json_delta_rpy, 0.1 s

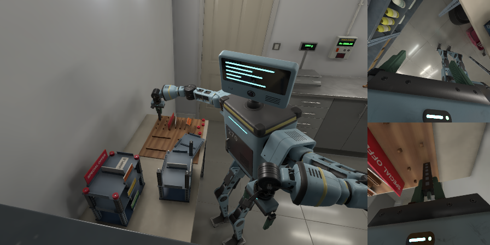R 357 -791 106, -11 -18 -98, 85 -53 0, 21. L 286 392 317, 0 0 -100, 0 -100 0, 110. Base. Camera 694 672 1032, -30 -76 -58, -93 37 0

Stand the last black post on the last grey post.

{"right": {"position": {"x": -0.1, "y": -0.1, "z": 1.2}, "grip": 0.00}}
